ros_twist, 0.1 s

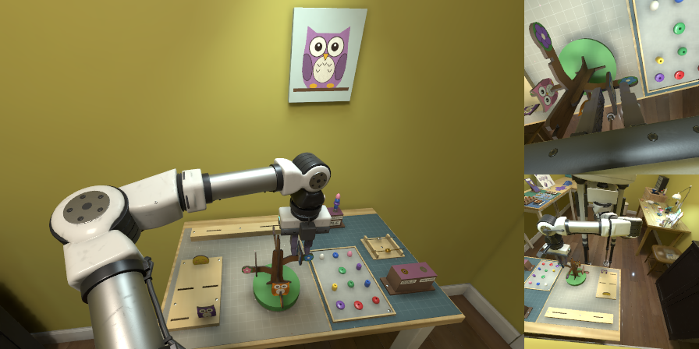R 593 -245 160, 0 0 -100, -25 -97 0, 22. Base. Camera 256 -29 605, 82 -28 -50, -32 -95 0

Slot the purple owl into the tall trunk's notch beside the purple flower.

twist: {linear: {x: 0.005, y: 0.000, z: 0.115}, angular: {x: 0.00, y: 0.00, z: -0.09}}
gripper: {position: 0.033}
cmd_vel: {linear: {x: 0.000, y: 0.000}, angular: {z: 0.00}}
